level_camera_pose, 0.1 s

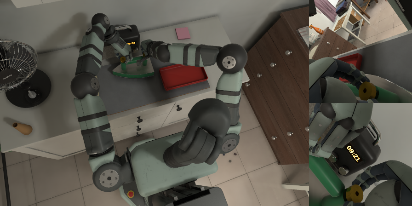R 43 868 541, 1 100 1, -36 0 93, 23, tips 13 21 104, 20 56 105, 6 56 105, -8 34 55. L -62 867 511, 1 100 -1, -90 1 43, 24, tips 13 -19 104, 20 -56 105, 6 -55 105, -9 -34 56. Base. Camera 1016, 9 94 32, 100 -10 0
R511717385501600501464500593023t500500500i500500500m500500500r500500500 L485717378501600499410501543024t500500500i500500500m500500500r500500500 B500500500

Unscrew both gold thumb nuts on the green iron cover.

R511717385502600501431501572006t501513497i499495498m499494498r500500497 L484717378501600500400501506006t501487497i499504498m499503499r500500497
